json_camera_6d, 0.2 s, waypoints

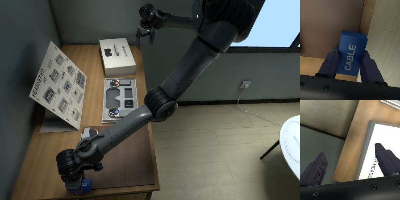R -33 -355 1259, -8 67 73, -80 39 -45, 94. L -284 345 805, -8 67 74, 5 74 -67, 42. Base. Camera 882, 8 -68 -73
{"right": {"position": [-0.033, -0.355, 1.259], "rotation": [0.589, 0.627, -0.510, -0.804, 0.392, -0.447], "gripper": 0.094}, "left": {"position": [-0.284, 0.345, 0.805], "rotation": [0.996, 0.013, 0.092, 0.052, 0.739, -0.671], "gripper": 0.042}, "base": [0.000, 0.000, 0.000]}

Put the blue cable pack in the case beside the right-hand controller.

{"right": {"position": [-0.033, -0.354, 1.259], "rotation": [0.591, 0.623, -0.512, -0.802, 0.391, -0.450], "gripper": 0.094}, "left": {"position": [-0.280, 0.304, 0.775], "rotation": [0.996, 0.020, 0.092, 0.047, 0.737, -0.674], "gripper": 0.032}, "base": [0.000, 0.000, 0.000]}
